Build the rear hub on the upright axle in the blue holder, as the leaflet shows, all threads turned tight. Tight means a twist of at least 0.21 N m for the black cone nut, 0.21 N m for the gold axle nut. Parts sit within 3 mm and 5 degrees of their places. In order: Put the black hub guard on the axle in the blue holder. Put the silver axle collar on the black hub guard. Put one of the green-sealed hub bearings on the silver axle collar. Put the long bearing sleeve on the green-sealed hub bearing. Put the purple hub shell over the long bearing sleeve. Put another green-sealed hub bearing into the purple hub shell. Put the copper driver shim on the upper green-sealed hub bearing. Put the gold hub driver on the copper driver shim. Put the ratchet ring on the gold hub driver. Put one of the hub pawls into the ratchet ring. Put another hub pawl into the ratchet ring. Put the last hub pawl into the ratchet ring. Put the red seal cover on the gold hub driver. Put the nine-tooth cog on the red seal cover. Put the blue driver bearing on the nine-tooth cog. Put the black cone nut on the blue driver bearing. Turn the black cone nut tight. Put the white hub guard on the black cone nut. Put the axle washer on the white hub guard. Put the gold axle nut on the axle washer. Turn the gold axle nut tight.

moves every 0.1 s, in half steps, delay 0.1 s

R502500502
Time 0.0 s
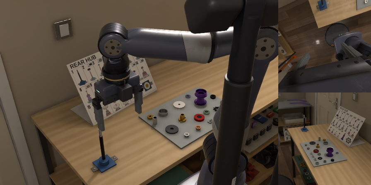C532 R480635431500600500580500559110e564580433

R512504515
R528512537502500502500
R544518559
R555524574504500502500
R560526583506500503500
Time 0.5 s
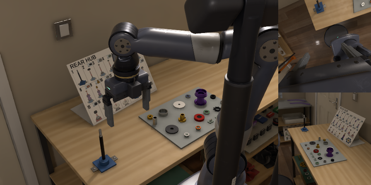C532 R488639443498600501580500559110e572582430

R562528585506500503500
R562528585506500503500
R562528585506498503500
R562528585506498503500
R562528585506500503500
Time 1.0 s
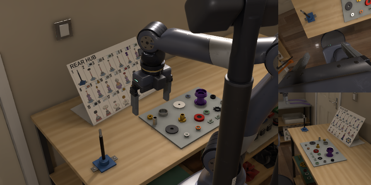C532 R506648467495600506580501560110e578584418

R562528585506500503500
R562528583506500503500
R562528585506500503500
R562528585506500501500
R562528585506500501500
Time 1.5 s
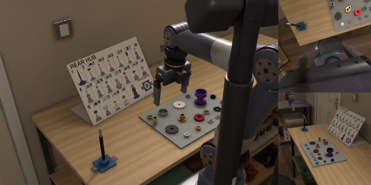C532 R521655487492599509580501560110e567584410

R560528585506500503500
R562528585506500503500
R562528585506500501500
R562530585506500501500
R560530585506500503500
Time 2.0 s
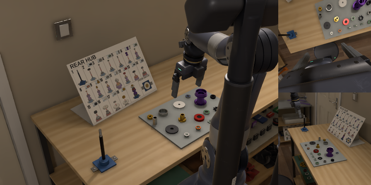C532 R538662510489599513580501561110e555580423

R560528585506500503500
R564528585506500503500
R562530585506500503500
R560530585506500503500
R562530585506500503500
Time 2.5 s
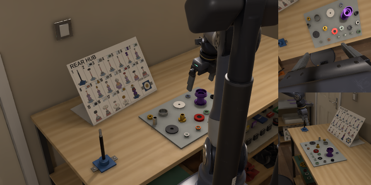C532 R554670532486598517579501561110e555581445

R562528583506500501500
R553524574506500501500
R540520558504500502500
R524512537
hold
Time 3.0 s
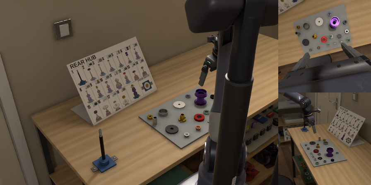C532 R567676550484597520579501561110e560585463

R502500502
R500500498
hold
hold
R489496509508512505462
R478492516513522509500
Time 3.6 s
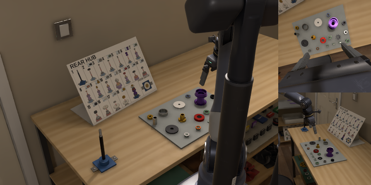C532 R566676550483596523581500558106e560585462

R476490518517526510500
R478490520517528508500
R476490520519528508500
R476492520519528508500
R478490520519528508500
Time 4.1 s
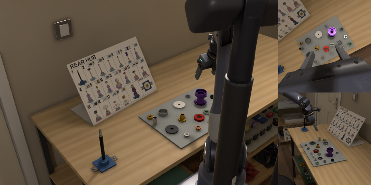C532 R560674556485589543594500535072e558583457

R478490520519528506500
R480490520520528504500
R482492518518526504500
R482492518518526502500
R482490516518524502500
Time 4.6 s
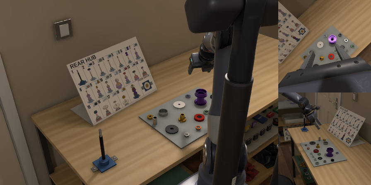C532 R554671561495580560600499509072e555582454

R487492509512514501500
hold
hold
hold
B499504500
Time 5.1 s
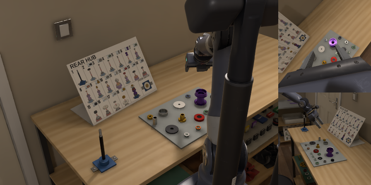C532 R553671563498576565600500503072e554582453

B496514500
B492529500
B489542500
B486550500
B485552500
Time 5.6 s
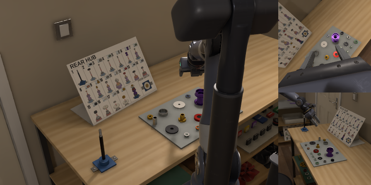C532 R540671546498576565600500503072e543582439

B486550500
B489544500
B491533500
B495518500
hold
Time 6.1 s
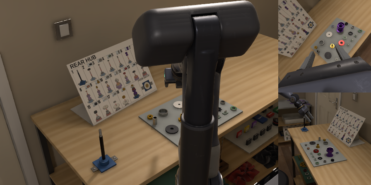C532 R528670532498576565600499503072e530582423

hold
hold
hold
R500500498
R500506500e500506500
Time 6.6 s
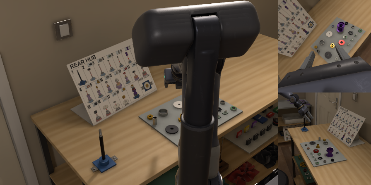C532 R529671532498576565600500503072e530582423

R500516500e500518500
R500528500e500530500
R502538500e500538500
R502546500e500542504
R500552498e499542506
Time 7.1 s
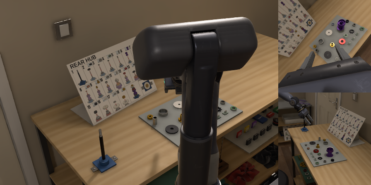C532 R529680532498576565600500503072e530590423

R500548498e500540504
R500538500e500540500
R500536500e500540498
R500538500e500540498
R500540500e500540500
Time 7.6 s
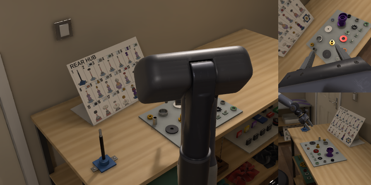C532 R529692532498576565600500503072e530601424

R500538500e500540498
R500538498e500540498
R500538498e500540498
R500542500e500542500
R500542500e500542500
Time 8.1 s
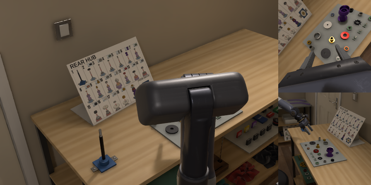C532 R529703532498576565600500503072e530613424

R500540500e500542500
R502540500e500540500
R502538500e500540500
R500532498e500538496
R500522498e499534492
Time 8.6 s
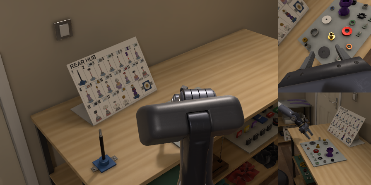C532 R529713532498576565600500503072e530624423

Re501520494
hold
R500500500
hold
hold
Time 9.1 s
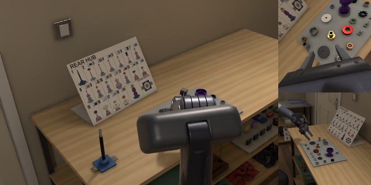C532 R529715532498576565600500503072e530626423

R491512507
R482524514
R482526516
R487520513500500502500
R491512507
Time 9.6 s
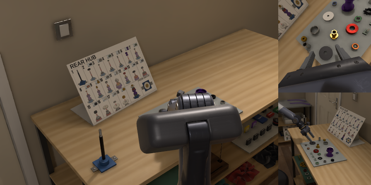C532 R525720536498576564600500503072e529628428

hold
hold
hold
hold
R500516500
R502532500500500498500
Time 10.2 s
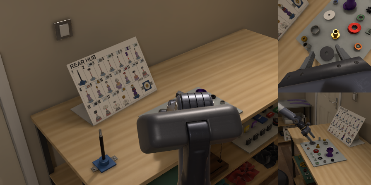C532 R525723536498576564600500503072e529628430

R502532500
R500522498
R500516498
R500512500
hold
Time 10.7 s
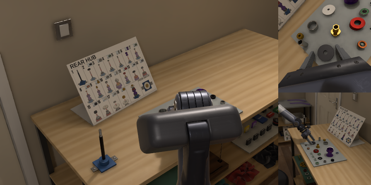C532 R525728536498577564600499503072e529629433

hold
R500498498500500500460
R500500500500500500460
R500500500500500500460
R502500500500500500460
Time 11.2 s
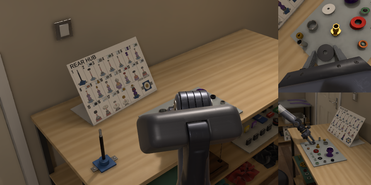C532 R525728536498577564600499503057e528629434

R502498498500500500490
R500498498500500500490
R500500500500500500490
R500500500
hold
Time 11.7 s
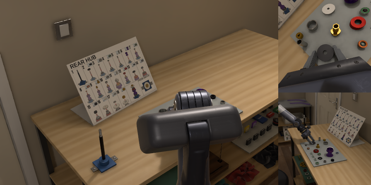C532 R525728536498577564600499503056e529629434

hold
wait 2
R500478500
R496456498500498500500
R480438482500492500500
R459430468500486500500
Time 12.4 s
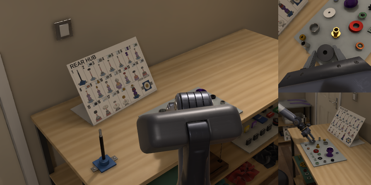C532 R523720534497577564600499506056e529627427

R444430456500482500500
R435436449500478500500
R431438447500476502500
R431438447500476502500
R431438447500476500500
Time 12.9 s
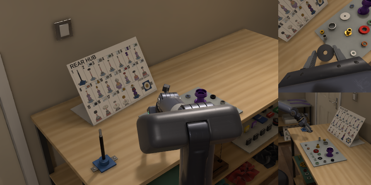C532 R504700520483576562596499527056e529624408

R431440447498478500500
R429438444498476502500
R431438447500476502500
R431438447500476500500
R435440449500478500500
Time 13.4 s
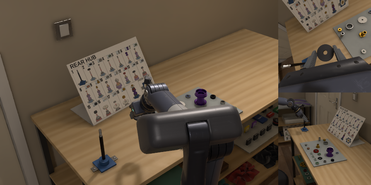C532 R485683505470577557588499547056e533624395

R446450458500482502500
R459464468498486502500
R478482484498492500500
R494494497500496500500
hold
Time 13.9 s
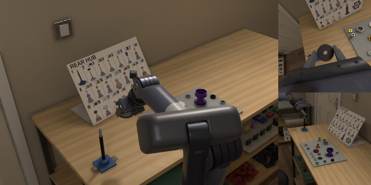C532 R478677499465577554584499555056e535625392

R502500500
R498500498
R481504492500498500500
R461508486500494500500
R442512476500490500500
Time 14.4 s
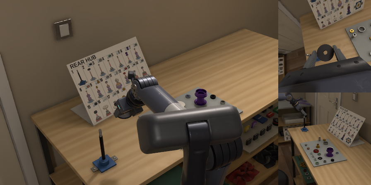C532 R474678497464577553582499557056e535625393

R431514471502488500500
R423514468502488502500
R429514469500488502500
R446516476500490500500
R467516487500494500500
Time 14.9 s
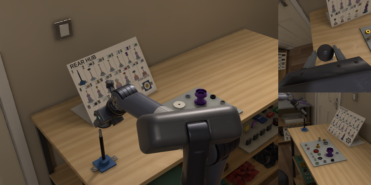C532 R455682489459576550576499565056e534624398

R484510494
hold
hold
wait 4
R504498500
hold
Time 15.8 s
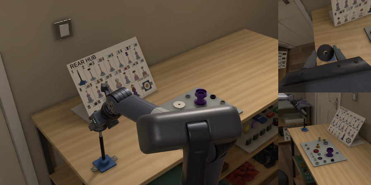C532 R454683489458576549576499566056e534624398

R502500500
hold
R500504500
R500520502496500498500
R498538502493500493500
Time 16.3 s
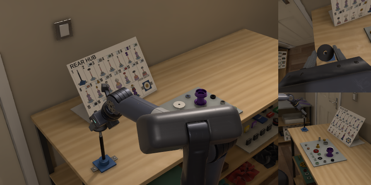C532 R454685489459577549576499566056e533624399

R498546502489500491500
R500546502487500489500
R500530502
R502514500496500498500
R504504498
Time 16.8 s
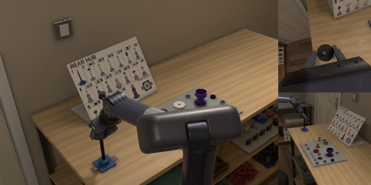C532 R453695489464583542575499566056e528624404

R504502496502500502500
R502502496511500509500
R502504498519500514500
R502502500513500511500
hold
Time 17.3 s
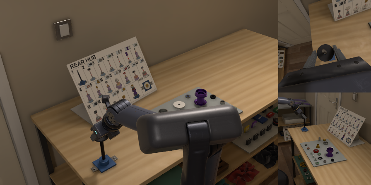C532 R454696489458576550576499565056e531624401

hold
hold
R500526500
R500554500
R500572500
R502578500
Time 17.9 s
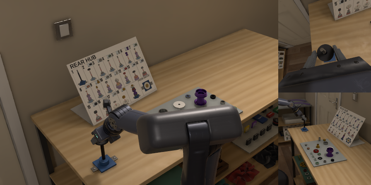C532 R454703489458576550576499565056e529624404

R502580500
R502574500
R502554498
R502532498
R500514500
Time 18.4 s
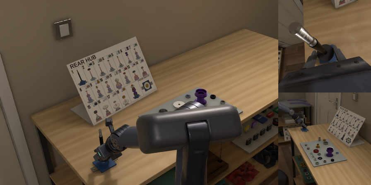C532 R454722489458576550576499566056e522625411

hold
hold
R502500500500500500512
hold
hold
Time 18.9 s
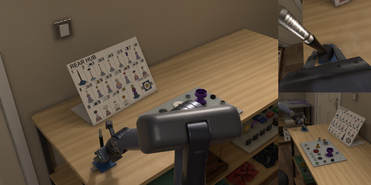C532 R454723489458576550576499565065e522625412

hold
R502496496
R514486485
R527472471
R541452456
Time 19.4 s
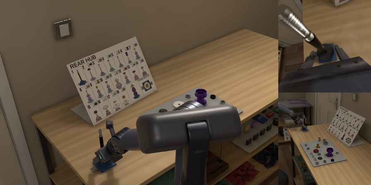C532 R456721487458576550576499566068e526624407

R553440453500500500470
R571448477500506500500
R586464509500512500500
R588482543500518500500
R586496565498520498500
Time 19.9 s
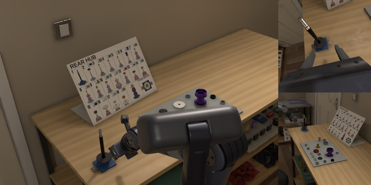C532 R476708484461575553580499560059e538625390

R585504573498520498500
R585504575500520498500
R587504575502522500500
R587506575500522500500
R585506575500522498500
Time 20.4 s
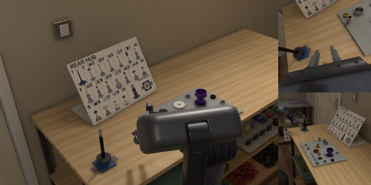C532 R496709501470576558589500546038e531624397

R585504575500522498500
R585504573500520498500
R585506573500520500500
R585506573500522500500
R585506573500522498500
